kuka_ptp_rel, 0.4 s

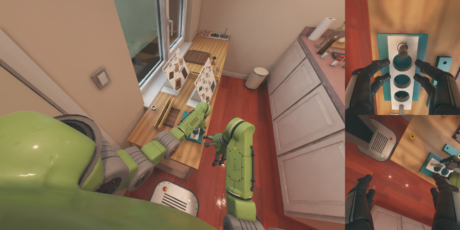R joints -14 -49 89 76 127 147 105, 378 -95 991, 2 12 -99, 85 53 9, 126, tips 18 -74 147, 18 74 147, -18 74 147, -18 -74 147. L joints -21 18 31 41 144 111 78, 558 15 833, 0 1 -100, -6 100 1, 51, tips 18 33 146, 18 -34 146, -18 -34 146, -18 33 146. Torso joints 771. Base. Camera 101 26 1608, 55 22 -81, 37 -93 0

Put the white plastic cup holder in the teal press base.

R: PTP_REL {A1 0.02, A2 0.04, A3 0.00, A4 -0.05, A5 0.01, A6 0.00, A7 -0.02}
L: PTP_REL {A1 0.03, A2 1.27, A3 -2.59, A4 -0.95, A5 1.58, A6 -3.19, A7 1.56}
L: GRIP(36.8)
